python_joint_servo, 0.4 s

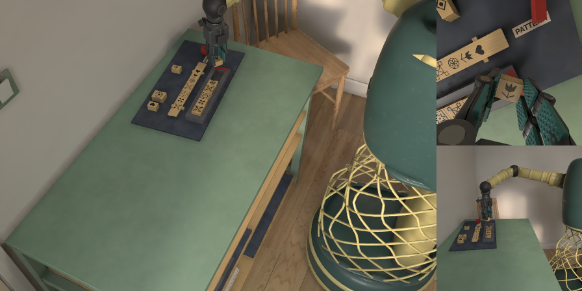R joints 105 37 67 99 100 75 101, 768 -133 91, 0 0 -100, -67 -74 0, 34. Torso joints 576. Camera 231 1181 1272, 25 -59 -77, -94 -35 -3
arm.servo_j([1.835, 0.650, 1.168, 1.735, 1.740, 1.303, 1.754])
arm.gripper.move(0.034)
torso.move(0.576)

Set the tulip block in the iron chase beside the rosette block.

arm.servo_j([1.860, 0.594, 1.142, 1.750, 1.763, 1.277, 2.425])
arm.gripper.move(0.026)
torso.move(0.573)
